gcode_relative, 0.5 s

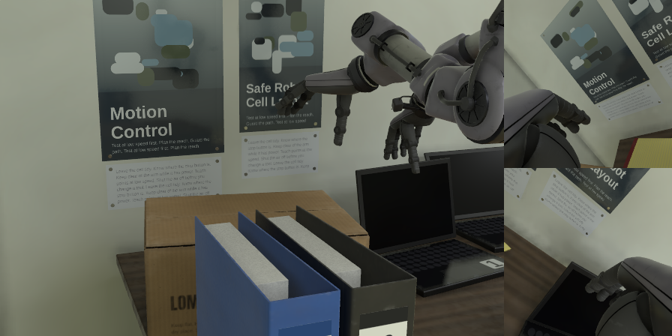R 662 0 283, 4 -5 -100, 99 -11 5, 96, tips 15 -12 123, 26 105 124, 5 106 125, -16 106 122, -40 102 103. L 583 255 392, 35 20 -91, -78 -49 -40, 96, tips 16 12 123, 26 -105 124, 5 -106 125, -16 -106 122, -40 -102 103. Camera -461 746 578, 92 -32 -23, -33 -94 0

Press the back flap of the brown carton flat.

M2
